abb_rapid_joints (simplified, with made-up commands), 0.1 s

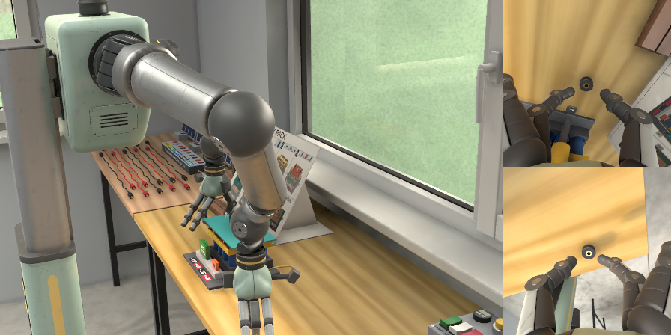R joints 69 78 -123 125 -45 -32 -127, 248 -359 48, 0 0 -100, -29 -96 0, 31, tips 0 -25 145, 23 103 129, 0 24 146, -23 103 129. L joints 78 46 -121 111 -54 -21 -15, 385 240 48, 0 0 -100, 97 26 0, 39, tips 0 29 145, 23 -103 129, 0 -27 146, -23 -103 129. Torso joints 811. Base. Camera -179 -1441 754, 36 89 -29, 92 -39 -4
T_ROB_R: MoveAbsJ [69.4,77.7,-123.1,125.4,-44.6,-31.7,-127.3], v10, fine, tool0;
T_ROB_R: g_MoveTo 31.3;
T_ROB_R: Set_thumb [0.0,-25.4,145.0];
T_ROB_R: Set_index [23.0,103.1,128.7];
T_ROB_R: Set_middle [0.0,23.6,146.5];
T_ROB_R: Set_ring [-23.0,102.7,128.9];
T_ROB_L: MoveAbsJ [78.3,46.4,-121.4,111.1,-54.2,-20.9,-15.1], v10, fine, tool0;
T_ROB_L: g_MoveTo 38.7;
T_ROB_L: Set_thumb [0.0,29.4,144.8];
T_ROB_L: Set_index [23.0,-102.8,128.8];
T_ROB_L: Set_middle [0.0,-27.0,146.4];
T_ROB_L: Set_ring [-23.0,-103.0,128.7];
Set_torso [811.1];
Set_base [0.0,0.0,0.0];

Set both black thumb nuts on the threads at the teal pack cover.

T_ROB_R: MoveAbsJ [69.1,78.4,-123.4,125.0,-43.6,-31.7,-130.5], v80, fine, tool0;
T_ROB_R: g_MoveTo 31.5;
T_ROB_R: Set_thumb [0.0,-25.5,145.1];
T_ROB_R: Set_index [23.0,103.6,128.5];
T_ROB_R: Set_middle [0.0,24.0,146.7];
T_ROB_R: Set_ring [-23.0,102.0,129.2];
T_ROB_L: Set_thumb [0.0,29.6,144.7];
T_ROB_L: Set_index [23.0,-103.0,128.5];
T_ROB_L: Set_middle [0.0,-27.1,146.3];
T_ROB_L: Set_ring [-23.0,-102.4,128.3];
Set_base [0.1,-0.1,0.0];
